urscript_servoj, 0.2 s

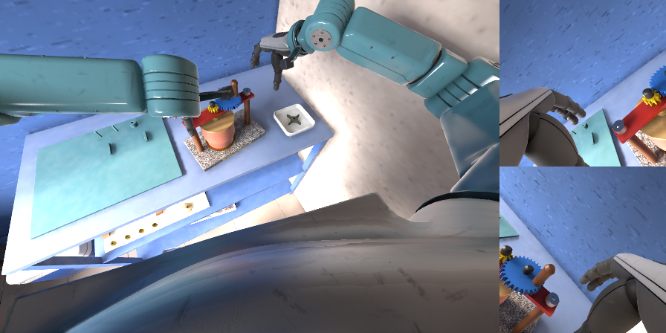R joints 71 51 -64 107 53 -60 35, 558 -196 303, 19 8 -98, 91 36 21, 89, tips 15 -5 125, 24 99 126, 6 99 125. L joints 97 18 -96 118 48 -109 116, 455 65 302, 19 8 -98, -91 -36 -20, 88, tips 15 5 124, 24 -99 125, 6 -98 125. Torso joints 408. Base. Camera 100 -17 626, 46 -13 -88, -27 -96 0
servoj([1.2360, 0.8940, -1.1104, 1.8760, 0.9209, -1.0461, 0.6083]) # right
rq_move(20) # right
set_thumb([0.015, -0.005, 0.125]) # right
set_index([0.024, 0.099, 0.126]) # right
set_middle([0.006, 0.099, 0.125]) # right
servoj([1.6856, 0.3069, -1.6783, 2.0552, 0.8314, -1.9006, 2.0318]) # left
rq_move(21) # left
set_thumb([0.015, 0.005, 0.124]) # left
set_index([0.024, -0.099, 0.125]) # left
set_middle([0.006, -0.098, 0.125]) # left
set_torso([0.408])
set_base([0.000, 0.000, 0.0000])

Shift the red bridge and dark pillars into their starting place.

halt
